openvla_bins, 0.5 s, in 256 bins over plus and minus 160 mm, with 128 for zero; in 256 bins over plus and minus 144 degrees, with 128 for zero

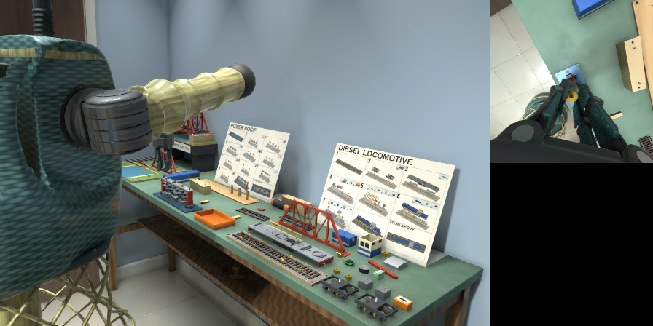R -346 13 1677, -3 97 22, 100 4 -4, 18. Base. Camera 529, 3 -97 -22

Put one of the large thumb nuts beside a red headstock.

128 131 130 128 128 128 25 128 128 128
